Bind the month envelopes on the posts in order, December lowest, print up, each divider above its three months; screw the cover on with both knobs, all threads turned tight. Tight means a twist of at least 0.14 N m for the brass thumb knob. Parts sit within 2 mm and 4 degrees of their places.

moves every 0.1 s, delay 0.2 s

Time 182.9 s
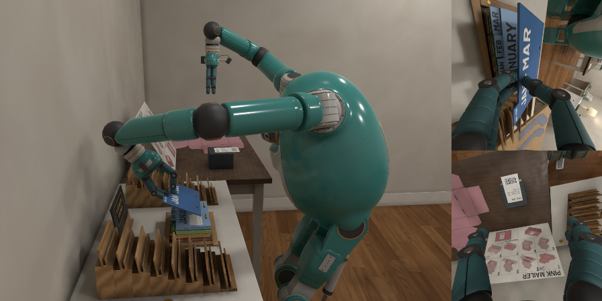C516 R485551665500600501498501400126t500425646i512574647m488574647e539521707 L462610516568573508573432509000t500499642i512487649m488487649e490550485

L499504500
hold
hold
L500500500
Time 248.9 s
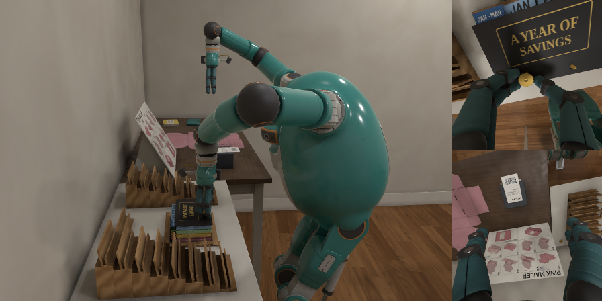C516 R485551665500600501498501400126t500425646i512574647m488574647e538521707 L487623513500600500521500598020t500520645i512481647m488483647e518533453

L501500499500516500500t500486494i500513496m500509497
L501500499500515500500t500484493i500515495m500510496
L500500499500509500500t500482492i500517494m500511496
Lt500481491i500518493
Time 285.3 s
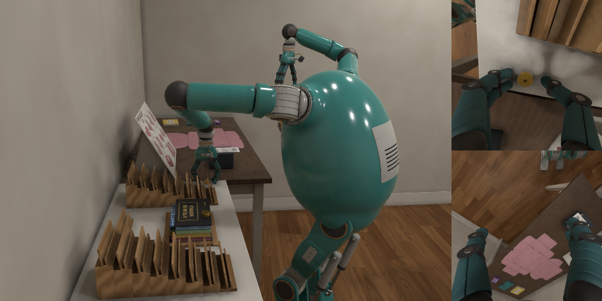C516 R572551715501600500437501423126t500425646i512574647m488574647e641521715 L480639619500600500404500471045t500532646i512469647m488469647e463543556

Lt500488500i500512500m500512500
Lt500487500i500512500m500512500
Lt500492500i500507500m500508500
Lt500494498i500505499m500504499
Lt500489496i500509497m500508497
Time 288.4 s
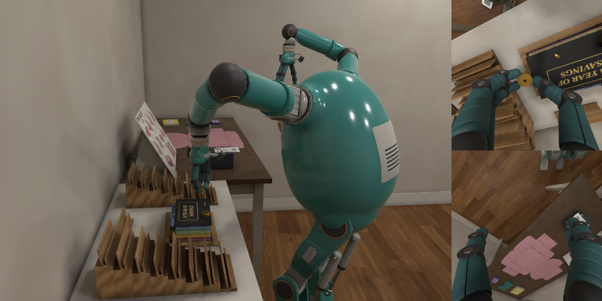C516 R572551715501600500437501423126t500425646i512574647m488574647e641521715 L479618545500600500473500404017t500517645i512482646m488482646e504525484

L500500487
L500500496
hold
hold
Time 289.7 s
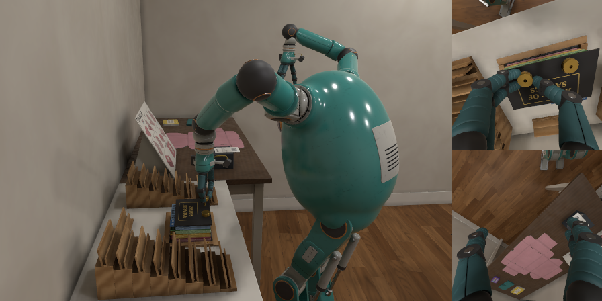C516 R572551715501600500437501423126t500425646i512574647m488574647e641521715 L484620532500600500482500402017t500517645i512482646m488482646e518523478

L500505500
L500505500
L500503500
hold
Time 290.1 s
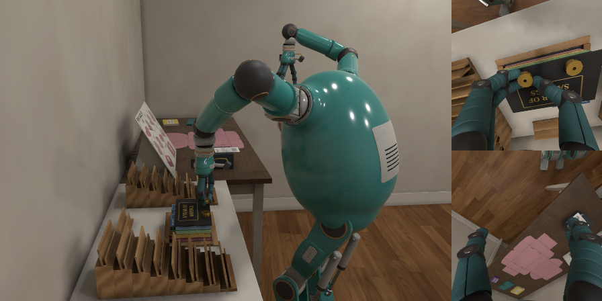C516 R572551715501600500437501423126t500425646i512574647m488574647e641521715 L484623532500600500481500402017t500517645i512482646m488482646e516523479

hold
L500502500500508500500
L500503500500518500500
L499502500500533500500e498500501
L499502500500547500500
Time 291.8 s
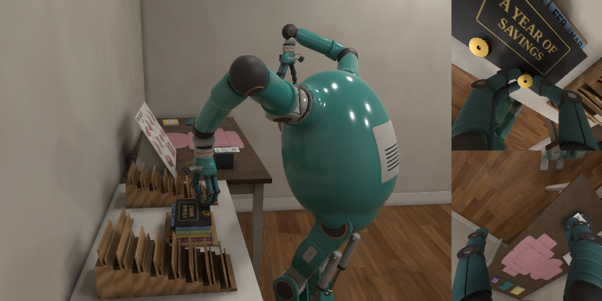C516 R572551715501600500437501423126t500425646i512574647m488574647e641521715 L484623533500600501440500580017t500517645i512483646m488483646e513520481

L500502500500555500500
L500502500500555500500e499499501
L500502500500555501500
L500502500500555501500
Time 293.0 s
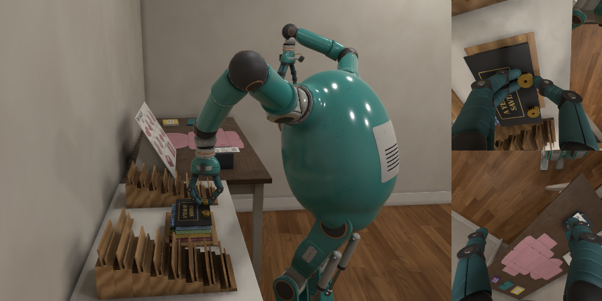C516 R572551715501600500437501423126t500425646i512574647m488574647e641521715 L485623533500600500597500476017t500517645i512483646m488483646e513517482

L500501500500532500500
L500502500500513500500
hold
hold
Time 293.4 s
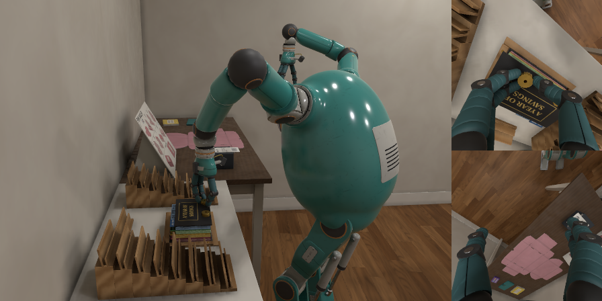C516 R572551715501600500437501423126t500425646i512574647m488574647e641521715 L485623532500600500560500420017t500517645i512483646m488483646e513517482

L500501500500497500500t500492497i500507498m500506498
L500501500500492500500t500497499i500502499m500502499
L500501501500480500500t500501500i500499500m500499500
L500501501500467500500t500502500i500498500m500498500e500503499
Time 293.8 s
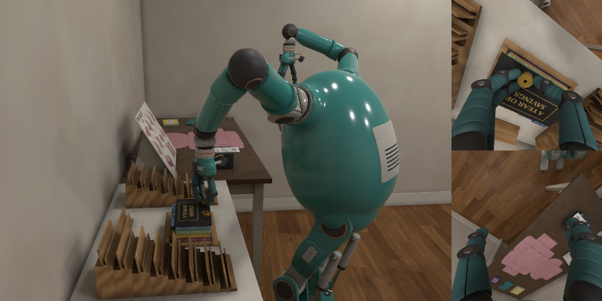C516 R572551715501600500437501423126t500425646i512574647m488574647e641521715 L485623532500600500560500420017t500517645i512483646m488483646e513516482

L500501501500456499500t500503500i500497500m500497500
L500500501501450499500t500503500i500496500m500496500
L500500501501448500500t500503500m500497500e501503498
L500500501500448500500t500503500i500497500
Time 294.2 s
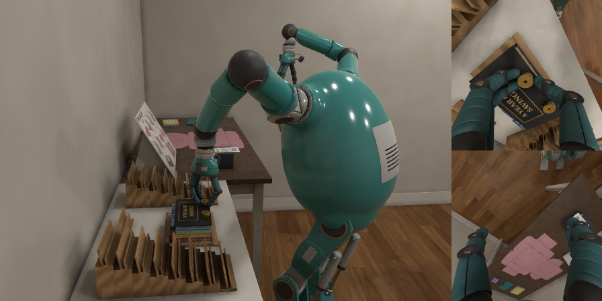C516 R572551715501600500437501423126t500425646i512574647m488574647e641521715 L485623532500600500589500454022t500520645i512480646m488480646e513517482

L499500501500448500500
L500500501500448499500t500502500m500499500e500503499
L500500501501448500500
L499500500501448500500
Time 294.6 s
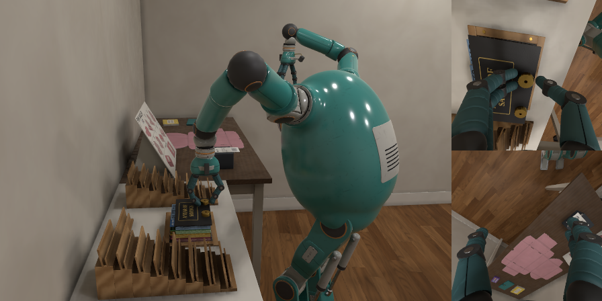C516 R572551715501600500437501423126t500425646i512574647m488574647e641521715 L484623533500600500595500530029t500523645i512477646m488477646e513518482

L499500500500448499500e499503499
L499500500500448499500
L499500501500448500500
L499500500500448500500e501503499
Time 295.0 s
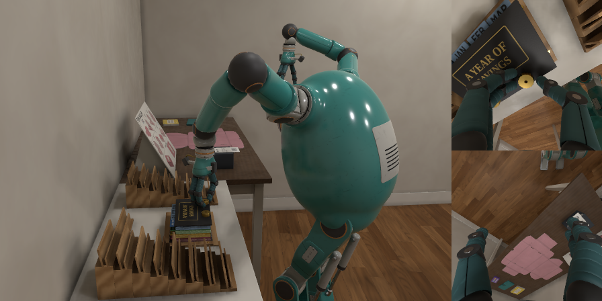C516 R572551715501600500437501423126t500425646i512574647m488574647e641521715 L484623533500600500546500589031t500525645i512476646m488477646e513519481

L499500500500448500500m500499501
L499500500501448500500
L500500499501448500500e502502498
L500500499500448499500
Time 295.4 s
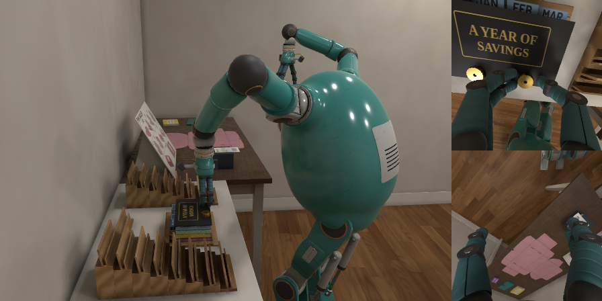C516 R572551715501600500437501423126t500425646i512574647m488574647e641521715 L484623533500600500470500595031t500525645i512476646m488476646e513520481

L499500499500448499500
L499500499500448500500e501503498
L500500499500448500500
L500500499501448500500
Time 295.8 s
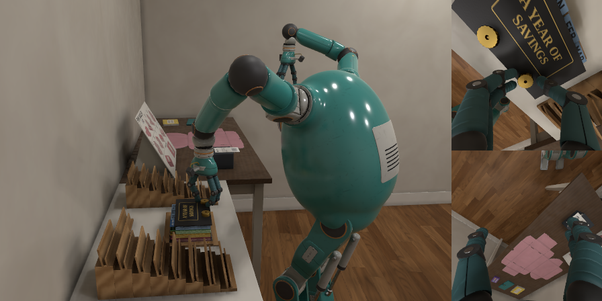C516 R572551715501600500437501423126t500425646i512574647m488574647e641521715 L484623533500600500412500547031t500525645i512476646m488475647e513520481

L500501499501448499500e502503498
L500500500501448499500
L500500500500448500500
L501500499500448500500e503503498
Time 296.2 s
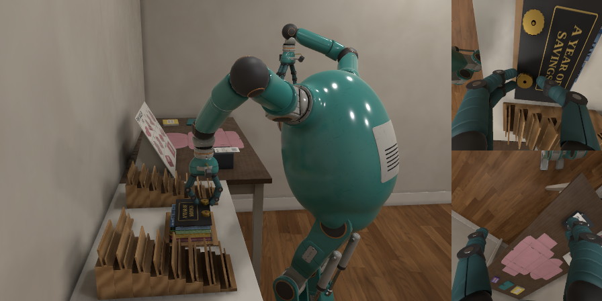C516 R572551715501600500437501423126t500425646i512574647m488574647e641521715 L484623532500600500404500471031t500525645i512476646m488475647e514521480

L501500499500448499500
L501500499501448499500
L501500500500448500500e502503498
L501500500500451500500
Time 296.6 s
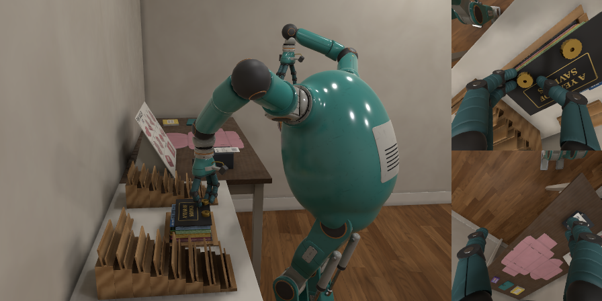C516 R572551715501600500437501423126t500425646i512574647m488574647e641521715 L484623532500600500453500412031t500525645i512476646m488475647e515522479

L500500500500469500500
L500500500
hold
hold
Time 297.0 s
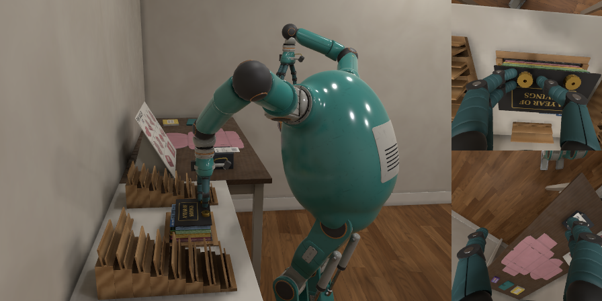C516 R572551715501600500437501423126t500425646i512574647m488574647e641521715 L484623532500600500516500401031t500525645i512476646m488475647e516523479

L500500500501502500500t500496501i500504501m500506500
L501500500501504500500
L501500500500509500500t500496500i500505500m500506499
L500500500500515500500t500499500i500501500m500501500
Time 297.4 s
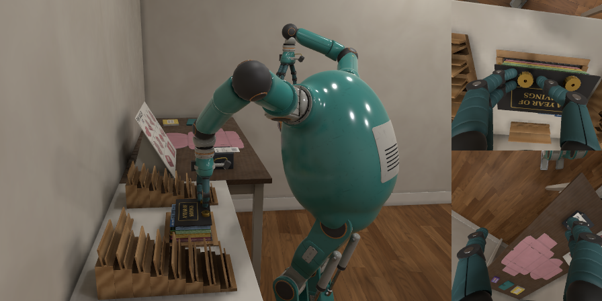C516 R572551715501600500437501423126t500425646i512574647m488574647e641521715 L484623532500600500516500401030t500524645i512477646m488476647e516523479

L499500500500526500500t500495499i500504499m500504499
L499500500499536500500t500491497i500507498m500507498e499501500
L500500500499545500500t500487495i500511497m500510497
L500500500500551500500
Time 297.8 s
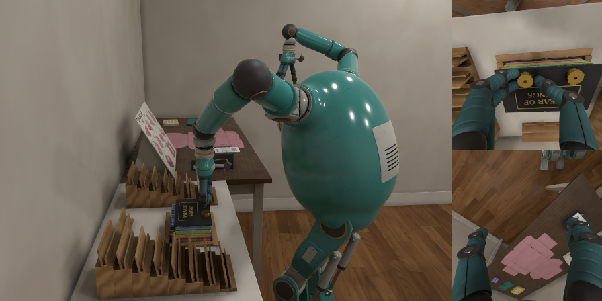C516 R572551715501600500437501423126t500425646i512574647m488574647e641521715 L484623532500600501492501400022t500520646i512480647m488481647e516522479

L500500500500554501500t500488496i500510497m500510497e499498501
L500500500500555501500
L500500501499556501500t500489496
L500500501499555500500m500508497e498499501
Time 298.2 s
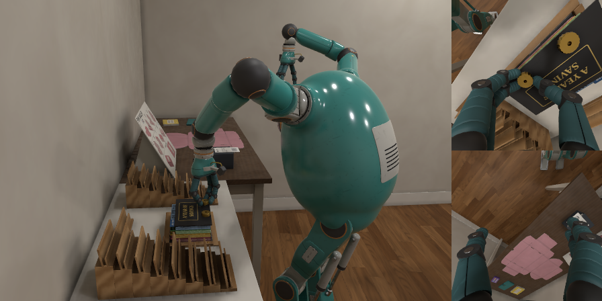C516 R572551715501600500437501423126t500425646i512574647m488574647e641521715 L484623532500600501427500431017t500517645i512482647m488483646e515522479

L500500500500555500500t500490496i500509497
L500500500500555501500i500508497
L500500500500555501500t500491497m500507498e499498501
L500500500499555501500
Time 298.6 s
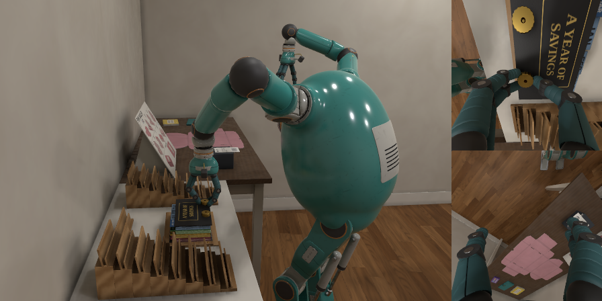C516 R572551715501600500437501423126t500425646i512574647m488574647e641521715 L484624533501600501400501507017t500517645i512482647m488484646e514521480

L500500500500556501500
L500500500500556501500e500499500
L500500500500555501500i500507498
L500500500500555501500
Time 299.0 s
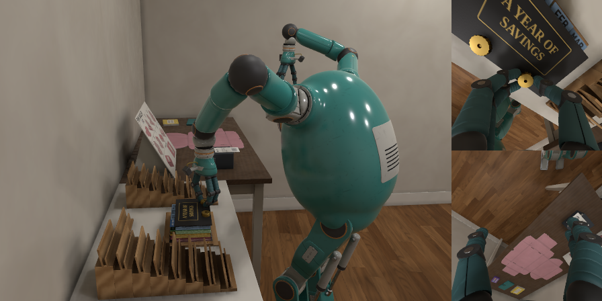C516 R572551715501600500437501423126t500425646i512574647m488574647e641521715 L484623533500600501438500579017t500518645i512482646m488484646e513520481

L501500500499555500500e499499501
L501500500499555501500t500491497m500505498
L501500500500555501500t500492497
L501500500500555500500i500506498e501499500
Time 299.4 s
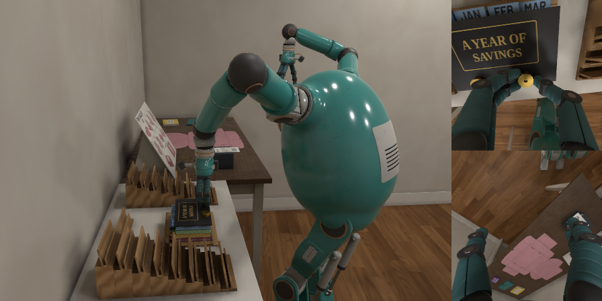C516 R572551715501600500437501423126t500425646i512574647m488574647e641521715 L484623533500600500516500599017t500518645i512482646m488484646e513519481

L501500500500556500500
L500500499500556500500i500507498m500506498
L500500499500555501500e500498500
L500500500500555501500t500491497i500508498m500507498
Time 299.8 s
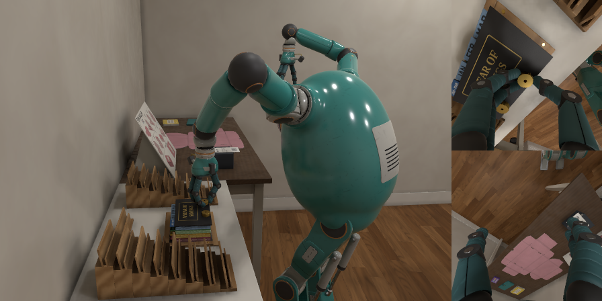C516 R572551715501600500437501423126t500425646i512574647m488574647e641521715 L485624533500600500584500555018t500518645i512482647m488483646e513518482

L500500500500555500500i500508497
L500500499499555500500e500499501
L500500500499555501500
L500500500500552501500
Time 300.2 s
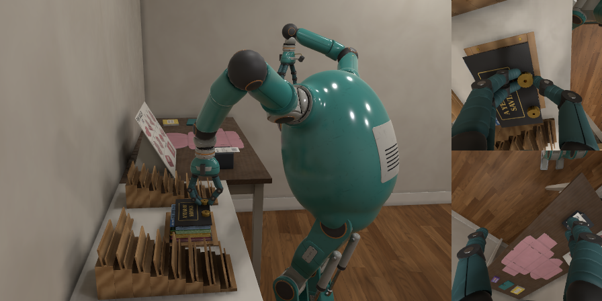C516 R572551715501600500437501423126t500425646i512574647m488574647e641521715 L485624532500600501597500476017t500517645i512482647m488483646e513517482

L500500500500533500500
hold
hold
hold
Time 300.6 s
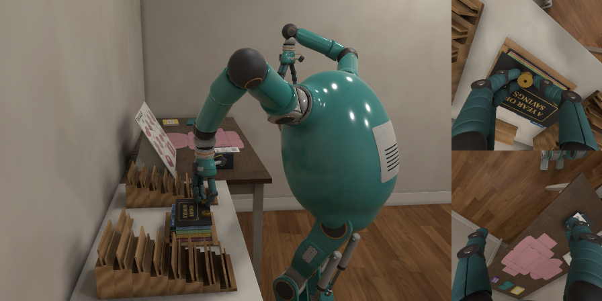C516 R572551715501600500437501423126t500425646i512574647m488574647e641521715 L484624532500600500559500419017t500517645i512482646m488483646e513516483

L501499500500497500500t500496499i500504499m500503499
L501498500500492500500t500501500i500501500m500501500
L501499500500480500500t500501500i500498500m500499500e503503497
L501499500500466500500t500502500i500497500m500497500
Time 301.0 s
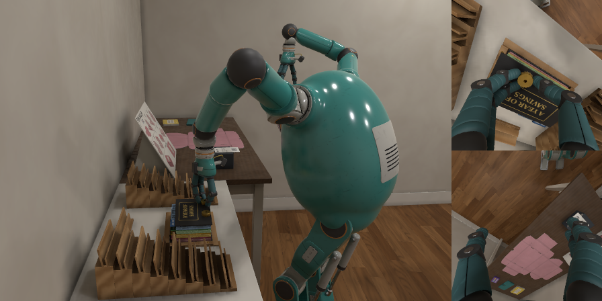C516 R572551715501600500437501423126t500425646i512574647m488574647e641521715 L484623532500600500560500420018t500518645i512482647m488483646e513516483

L500499500501456500500t500503500i500496500m500496500
L500500500501451500500t500505500i500495500m500495500
L500500501500449499500i500497500e500503498
L500500501500448499500
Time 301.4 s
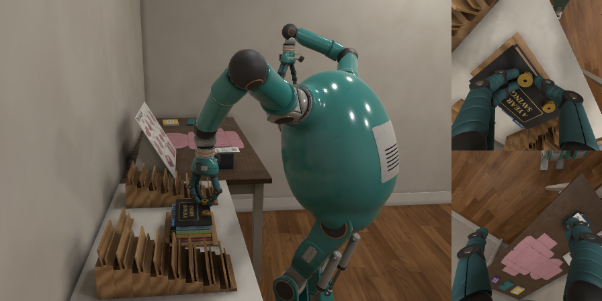C516 R572551715501600500437501423126t500425646i512574647m488574647e641521715 L485623532500600500589500454023t500520646i512479647m488480647e513517482

L499500501500448500500
L500500501500448500500t500501500e500503498
L500500501501448500500
L499500501501448500500
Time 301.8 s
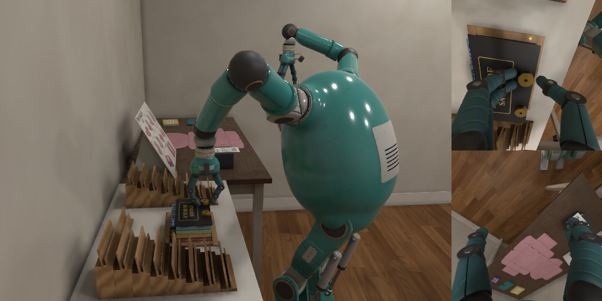C516 R572551715501600500437501423126t500425646i512574647m488574647e641521715 L485623533500600500595500530031t500524646i512476647m488476647e513517482

L499500500500447499500e500503499
L499500500500448499500
L499500500500448500500
L499500500500448500500e500502499
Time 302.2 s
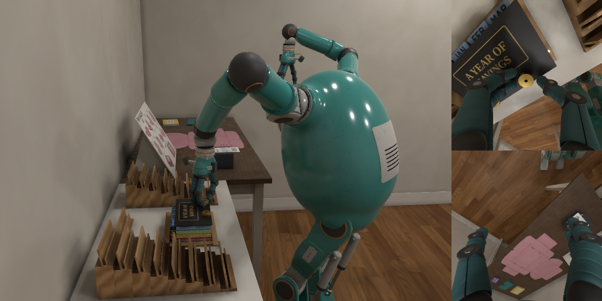C516 R572551715501600500437501423126t500425646i512574647m488574647e641521715 L485623533500600500546500589032t500525646i512476647m488476647e513519481

L499500500501448499500
L499500500501448499500
L499500500500448500500e501503498
L499500500500448500500
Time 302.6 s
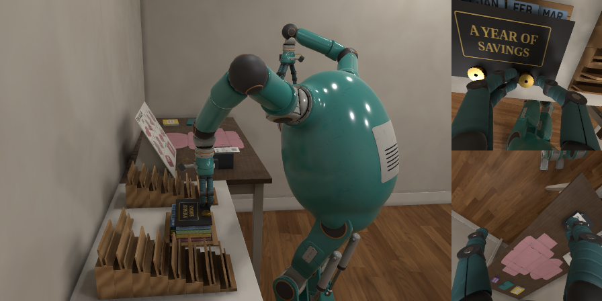C516 R572551715501600500437501423126t500425646i512574647m488574647e641521715 L484623533500600501470500595032t500525646i512476647m488476647e513519481

L500500499500448500500
L500500499500448499500e502502498
L500500499501448499500
L499500499500448500500
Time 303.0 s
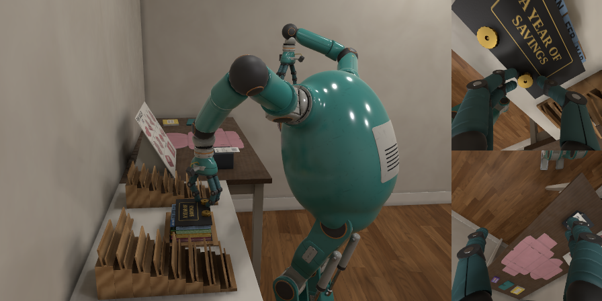C516 R572551715501600500437501423126t500425646i512574647m488574647e641521715 L484623533500600500412500547032t500525646i512476647m488476647e514520481

L500500499500448500500e501502498
L501500499500448499500
L501500499501447499500
L500500499500448499500e502503498
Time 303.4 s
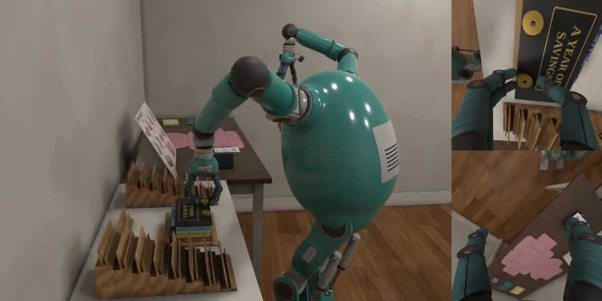C516 R572551715501600500437501423126t500425646i512574647m488574647e641521715 L484623532500600500404500471032t500525646i512476647m488476647e515521480

L500500500500448500500
L501500500500448500500
L502500500500448499500e502503497
L501500500501451499500
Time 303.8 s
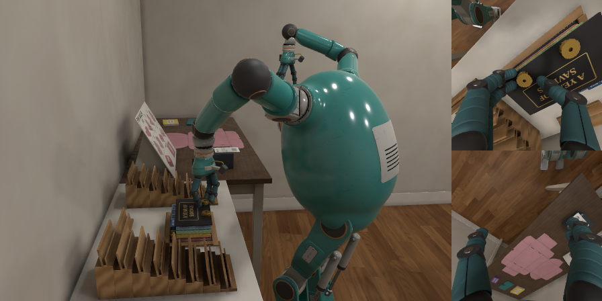C516 R572551715501600500437501423126t500425646i512574647m488574647e641521715 L484623532500600500453500412032t500525646i512476647m488476647e515522479

L500500500501469500500
L500500499500489500500
L500500500
hold
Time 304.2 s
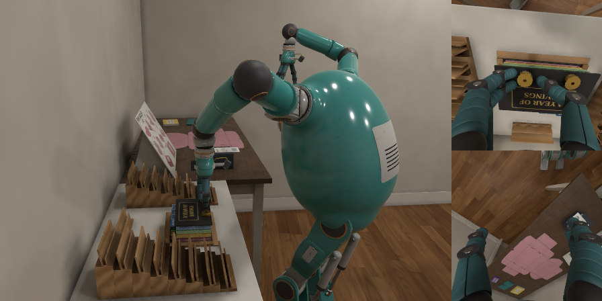C516 R572551715501600500437501423126t500425646i512574647m488574647e641521715 L484623532500600501517501401032t500525646i512476647m488476647e516523479

Lt500495500i500505500m500505500
L500501500500502500500i500506500m500506500
L500501501499504500500t500495500
L500501500499509500500t500498499i500502499m500502499
L500501500500516500500t500495498i500504498m500503498
